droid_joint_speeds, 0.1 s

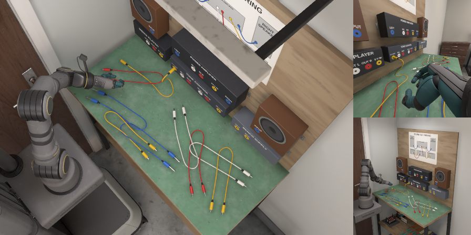R joints -42 16 2 127 101 -62 15, 455 142 115, 73 9 -67, 21 -97 9, 9, tips 14 24 91, 14 55 92, 6 37 62. Torso joints 538. Base. Camera 93 -588 1593, 26 28 -92, 74 -68 0

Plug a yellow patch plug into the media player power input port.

[0.00, 0.24, -0.14, 0.19, -1.13, 0.16, 0.65, 0.88, 0.000, 0.000, 0.000, 0.000, 0.000, 0.000, 0.000, 0.000, 0.000, 0.000, 0.000, 0.000, 0.00]
